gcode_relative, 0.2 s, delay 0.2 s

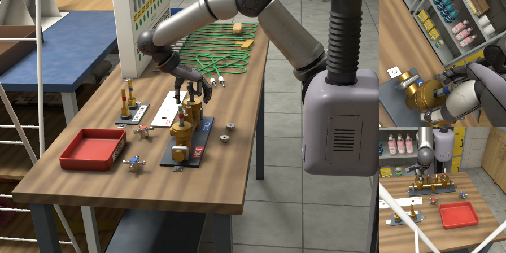R 423 -222 889, -1 0 -100, -98 -21 1, 62, tips 13 2 105, 20 76 106, 5 77 105, -8 34 55. Base. Camera 168 1147 1495, 17 -88 -44, -99 -16 -6

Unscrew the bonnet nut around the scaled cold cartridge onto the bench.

G91 G1 X0.0 Y0.0 Z0.0 A0.0 B0.0 C0.0 S60.9
M100 (thumb) -0.1 1.9 -0.1
M100 (index) 0.0 -1.0 0.2
M100 (middle) 0.1 -1.9 0.0
